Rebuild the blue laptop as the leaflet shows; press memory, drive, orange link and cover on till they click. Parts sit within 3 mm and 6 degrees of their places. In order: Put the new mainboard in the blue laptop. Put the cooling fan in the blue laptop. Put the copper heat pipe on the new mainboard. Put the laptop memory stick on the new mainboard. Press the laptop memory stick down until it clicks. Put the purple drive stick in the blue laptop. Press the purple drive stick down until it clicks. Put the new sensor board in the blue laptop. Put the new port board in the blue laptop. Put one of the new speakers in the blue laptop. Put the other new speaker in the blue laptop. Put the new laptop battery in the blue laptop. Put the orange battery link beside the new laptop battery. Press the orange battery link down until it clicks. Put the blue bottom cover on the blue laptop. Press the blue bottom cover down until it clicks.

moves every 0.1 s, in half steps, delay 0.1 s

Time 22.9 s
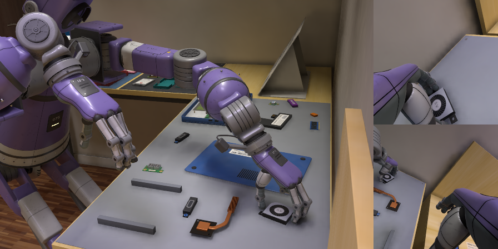C523 R460573397500600500582500442096t515488623i521606624m504606625r487607622e377558385 L543624417501600499421501561064t515492624i524414626m506414625r490460566e499565503

Li500505500m500505500
Lt500495500i500505500m500505500
Lt500496500i500505500m500505500
Lt500496500i500505500m500505500
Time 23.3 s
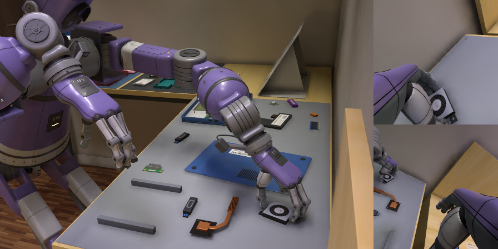C523 R460573397500600500582500442096t515488623i521606624m504606625r487607622e377558385 L543624417500600499421501561052t515487624i524420626m506420625r490460566e499565503

Lt500498500i500501500m500501500
Lt500489499i500504499m500504499r500499498
Lt501481497i499507499m500507498r500500497
Lt501479497i499509499m500509498
Lt502479497i499511499m500511498r500500497
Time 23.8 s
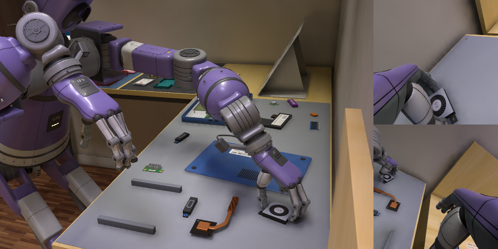C523 R460573397500600500582500442096t515488623i521606624m504606625r487607622e377558385 L544624417500600499421501561049t515485624i524421625m506421625r490460563e499565503

L500494500r500500497
L500488500
L500478500t501479496r500500497
L500470500
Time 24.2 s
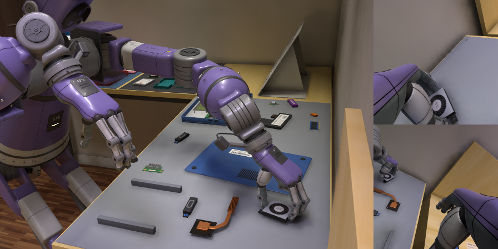C523 R460573397500600500582500442096t515488623i521606624m504606625r487607622e377558385 L543621417500600500421501561049t515485624i524421625m507421625r490460560e499564503

L501460498
L500460500r500499498
L500472500
hold
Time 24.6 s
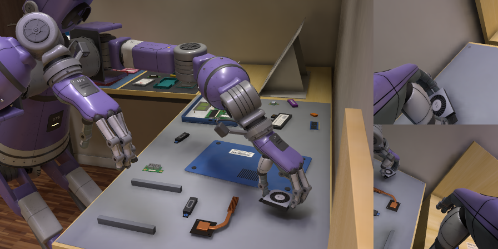C523 R460573397500600500582500442096t515488623i521606624m504606625r487607622e377558385 L544614417501600499421501561049t515485624i524421625m507421625r490459557e500560504

Lr500499499
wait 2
Lr500499499
L500498517500496500500e511488516
L499494549500484500500
